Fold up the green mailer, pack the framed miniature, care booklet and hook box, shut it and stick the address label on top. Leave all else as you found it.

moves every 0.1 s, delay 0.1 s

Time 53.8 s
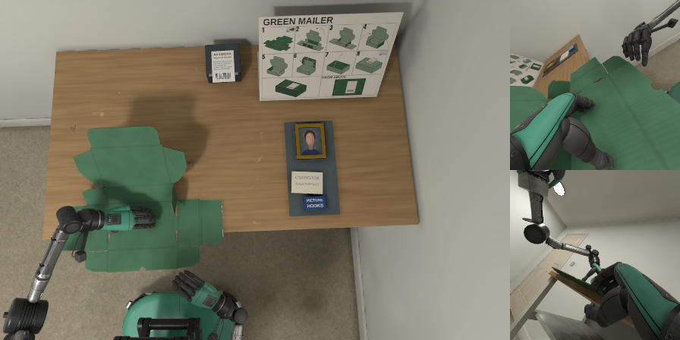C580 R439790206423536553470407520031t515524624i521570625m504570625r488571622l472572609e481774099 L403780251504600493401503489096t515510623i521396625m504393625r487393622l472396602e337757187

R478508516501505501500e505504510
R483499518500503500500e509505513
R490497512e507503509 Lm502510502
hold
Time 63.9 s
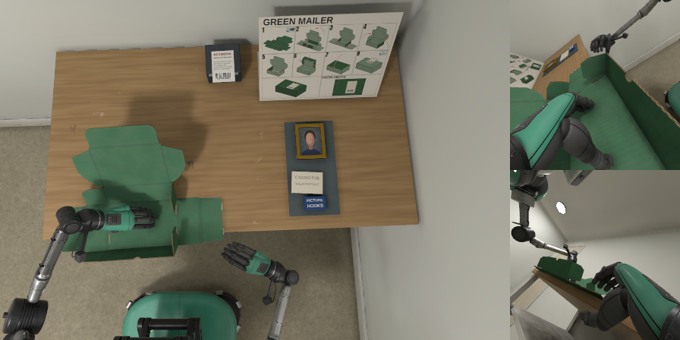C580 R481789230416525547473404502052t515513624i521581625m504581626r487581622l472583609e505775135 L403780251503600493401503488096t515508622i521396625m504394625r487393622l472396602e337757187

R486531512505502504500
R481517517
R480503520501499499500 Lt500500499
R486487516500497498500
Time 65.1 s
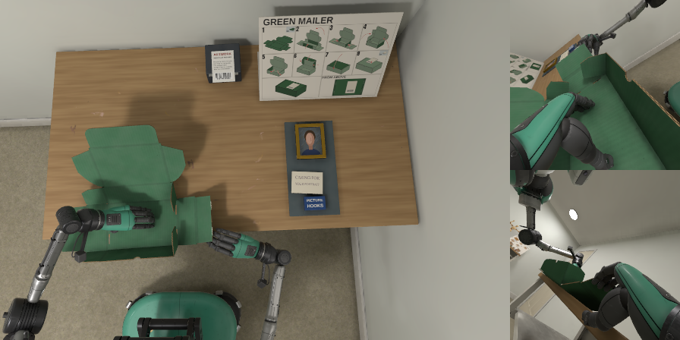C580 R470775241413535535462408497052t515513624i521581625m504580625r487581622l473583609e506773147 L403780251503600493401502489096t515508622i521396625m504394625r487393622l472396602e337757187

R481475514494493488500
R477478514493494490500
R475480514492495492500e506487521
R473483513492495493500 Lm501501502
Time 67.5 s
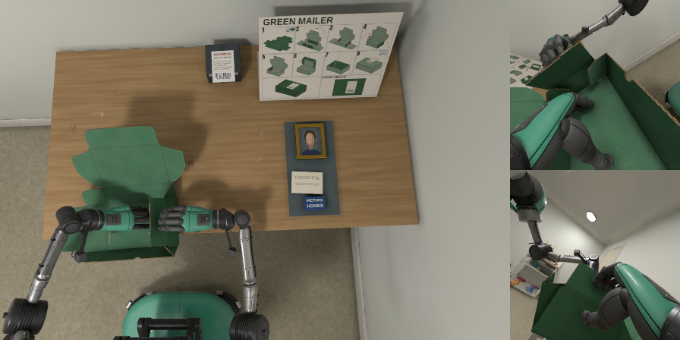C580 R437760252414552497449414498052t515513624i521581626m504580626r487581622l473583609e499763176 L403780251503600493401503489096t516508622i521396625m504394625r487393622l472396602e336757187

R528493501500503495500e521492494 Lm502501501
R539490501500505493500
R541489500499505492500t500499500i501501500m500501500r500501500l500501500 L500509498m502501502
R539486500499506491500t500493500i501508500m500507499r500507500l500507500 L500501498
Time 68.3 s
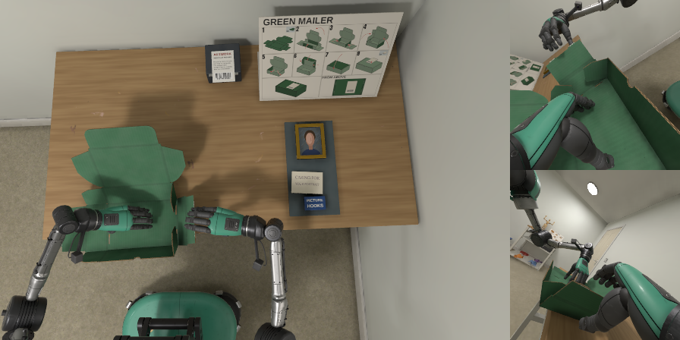C580 R464748251432572510429431512081t515498625i522595625m504594625r487595622l473594607e517755168 L402773251501600494401501490096t516510623i521396625m506394626r487393622l472396602e336755189

R488477488491520477500t500493499r500507500l499507496e530465485 L491454497508496500500t499497501i500501500m499501499r500502500l500501500
R473489488488520477500t500496499i500503499r500503500 L488462501503492498500t500488501i500506500m499506499r500507500l500505503
R465497488486520478500m500501500 L484472504498487495500t500487501i500511500m499511499r500512500l500508504
R461502488485520479500 L481484508493481492500t500488501m500512500r500512500
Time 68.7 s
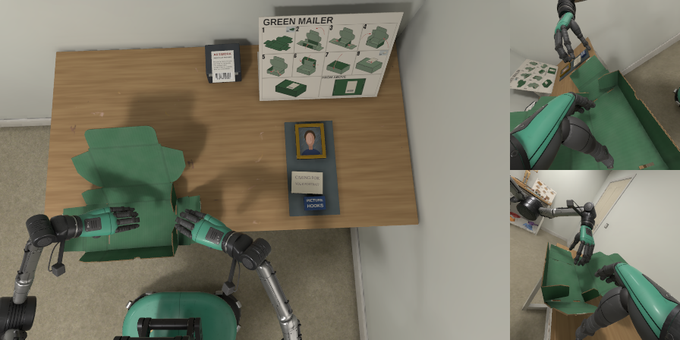C580 R459741246464593512417463542096t515489623i521603625m504604625r487605622l472600604e529741163 L398755251503600502402503481092t515506624i520401626m504398625r487397622l472398604e332751190

R460503489486520479500i500501500 L478492510488477490500i501510499m500513500r500512500l500507503
R459502489486520478500 L475497512485474489500t500497499i501512500m500513500r500512500l500506503
R460502489486521478500 L474499512485473488500t500499498i500506500m500512500r500512500l501510503e494509489
R460504489486521479500 L474500511485473488500t500493499i500506500m500505500r500505500l501510502e494510489
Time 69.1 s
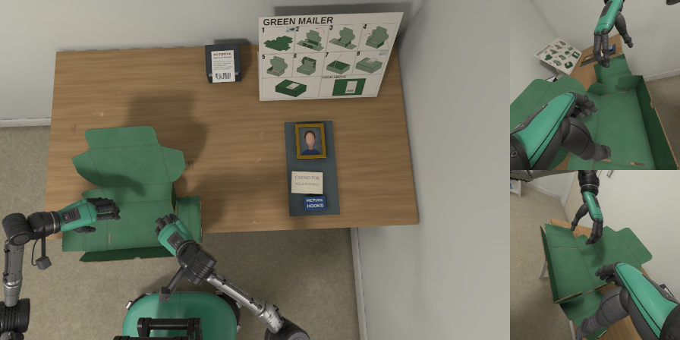C580 R444743241497600497428499570096t515489623i521605624m504605625r487605622l472600604e523734177 L389751255519598489416510447066t515496625i521415625m504414625r487413622l472407608e328752188

R460506489487520481500 L475500510485473488500t500497500i500501500m500500501r500504500l500508501
R458511489490518485500 L475500511484473489500t500491500i500508500m500502500
R456517490493516489500e459488527 L475499511485473489500t500499500i500502500m500502500
R457524490496514494500e466493519 L475500510485473489500t500496500
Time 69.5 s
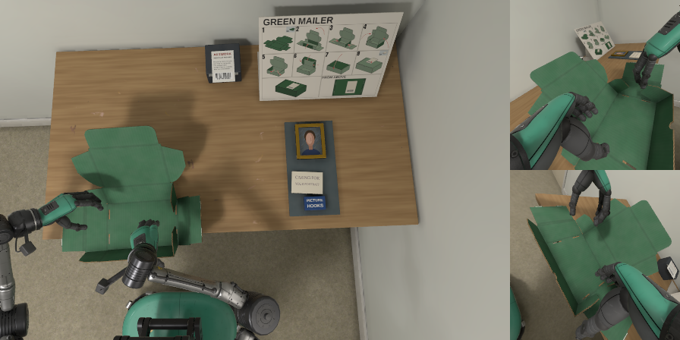C580 R427746236518596478454528584096t515490623i521604624m504605625r487605622l472600604e504730196 L380751259542589480445507417055t515489625i521421625m504418625r487419622l472417609e326755183

R460528491499512498500 L475500509485473488500t500493500i500503500m500503500
R468532493500509500500 L475500509485473488500t500500499i500499500m500501500
R479534496500506501500 L475499509485474488500t500499500
R489535499 L476500508484474489500t500502500m500499500
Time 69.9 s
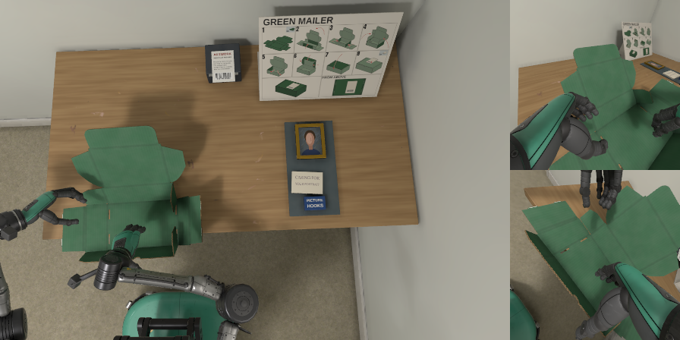C580 R412759233517595473469531590096t515489623i521604624m504605625r487605622l472600604e491731202 L370750263564575483482493402049t515486624i521421625m504421625r487419622l472417609e323758179

R496535501 L476499508484473489500
R499530503 L476499508485473489500
R501525504 L476500508485473488500
R501517504 L477501508485473488500
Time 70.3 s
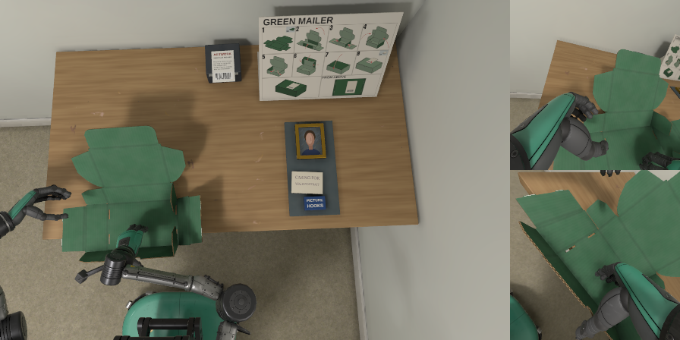C580 R410772234516595473470531590096t515489623i521604624m504605625r487605622l472601604e489737200 L360749267580560496517471406052t515487625i521420625m504420625r487419622l472417609e321760175

R500511502 L478501508485474489500
R501513500499501499500 L483505508487478491500
R501514500m500505500 L489511510489482492500
R502514501i501503499m501506500 L497519512492487494500
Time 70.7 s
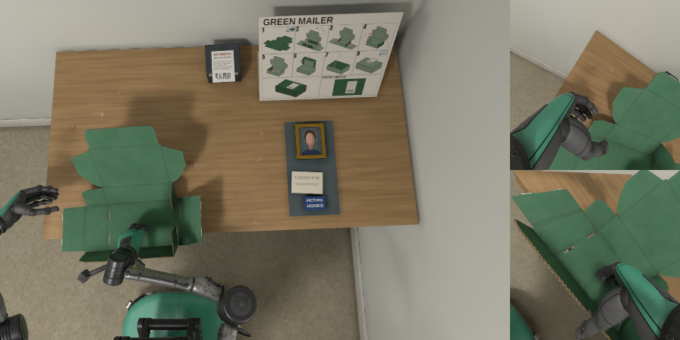C580 R410774235515596476470527591096t515489623i520602625m503600625r487605622l472601604e490738199 L352750271586549514541449424052t515487625i521420625m504420625r487419622l472417609e321761174

Rm501508500 L504525513496492497500
Rm501509500 L511530513498497499500
R502514500i501505498m501510500 L513531514
Ri502506498m501511500 L510523511
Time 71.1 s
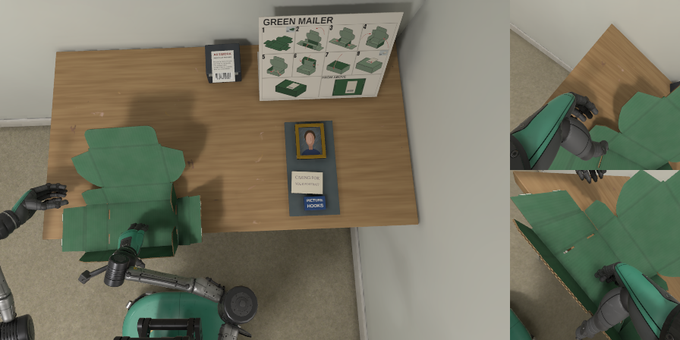C580 R410774235514596477470526592096t515489623i520601625m504600625r487605622l472601604e490739199 L354760275587546520546443432052t515487625i521420625m504420625r487419622l472417609e325764173

Ri502505498m501512499 L504512506
Rm501513499
Ri501504499m501514499
Ri501502500m501515499
Ri501500500m501516499
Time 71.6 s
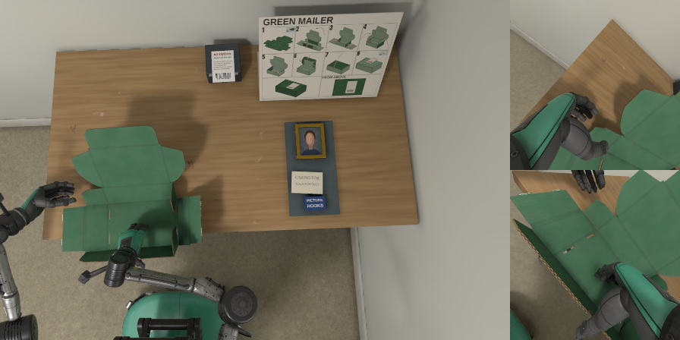C580 R410774235514596478470526592096t515489623i521601625m504600625r487605622l472601604e490739199 L356764277586546520546443432052t515487625i521420625m504420625r487419622l472417609e327765173

Ri501499501m501517499
Ri501497501m501518498 L500502504
Ri501496501m501519498 L500502505
Ri500496501m501521497
Ri500494502
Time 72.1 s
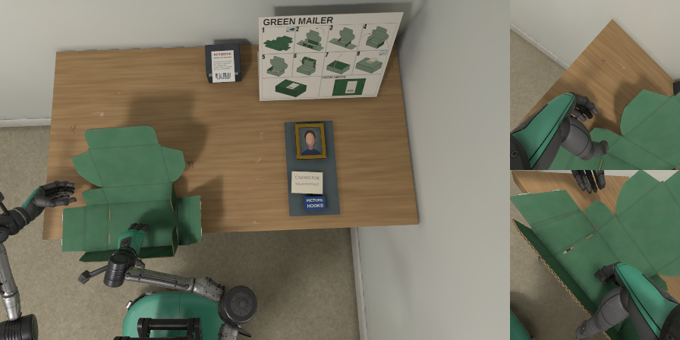C580 R410774235514596478470526592096t515489623i521601625m504600626r487605622l472601604e490739199 L356765278586546520546443432052t515487625i521420625m504420625r487419622l472417609e327765174

R502514500494499498500i500492502m500523497
Ri500493501m500524496
L499502502
R503514500494497498500m500525495
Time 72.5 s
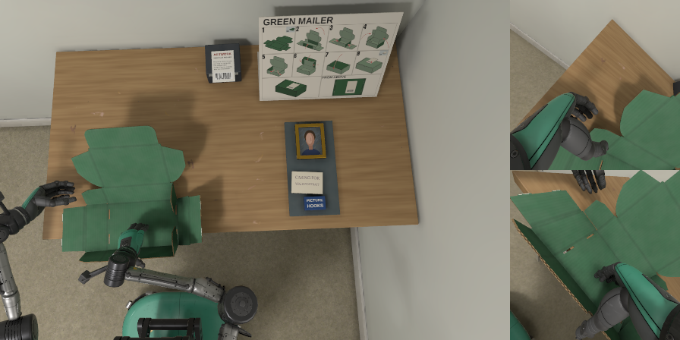C580 R410774235514596478470525592095t515489623i521599626m504599626r487605622l472601604e490739199 L356765278586546520546443432052t515487625i521420625m504420625r487419622l472417609e327765174

R505513500494492498500i500492502m501526495
R507513502494487498500i500491502m501527494e506498498
R508513504494483497500
R509514504494481497500i500493501m500526494
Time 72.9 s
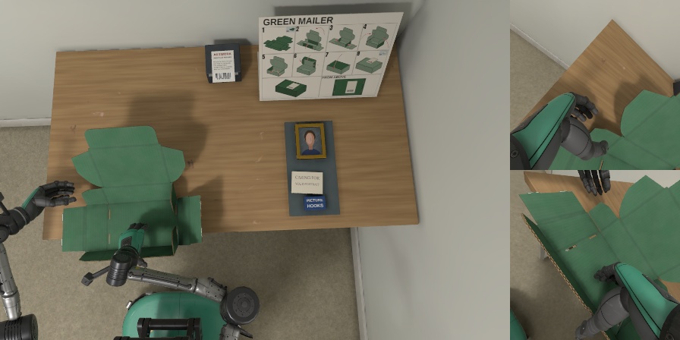C580 R411774235517596480461526588095t515489623i521597626m504601625r487605622l472602604e492738198 L356765278586546520546443432052t515487625i521420625m504420625r487419622l472417609e327765173

R510514504495481498500i500495501
R511514504495481498500
R511514504495481497500i500494501
R510513504494480496500t499500500i500496501
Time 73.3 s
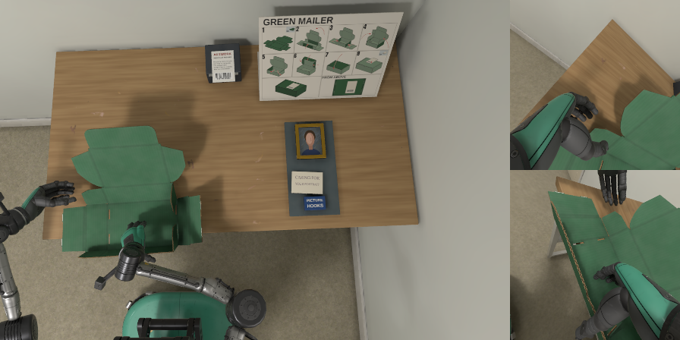C580 R414774237522596486439525575096t516489623i521596627m504606624r487605622l472602604e497737197 L356765278586546520546443432052t515487625i521420625m504420625r487419622l472417609e327765173

R510513504495481496500m499519496
R507514503495487496500m500517497
R505514502i500498500
Rt499501500i500499500m500514498
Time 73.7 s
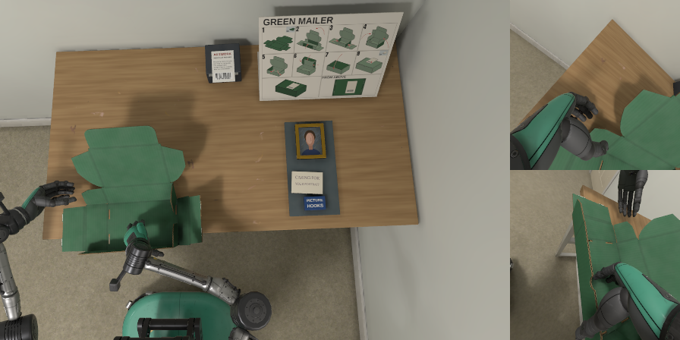C580 R417774239526596492423526558096t515489623i521595627m504609624r487605622l472602604e499736196 L356765278586546520546443432052t515487625i521420625m504420625r487419622l472417609e327765173

Ri500501499
Ri500507499m500512499 L500502503
Rt499500499i500510498m500511499 L510504504499499500500
Ri500509498m500511500 L522507505
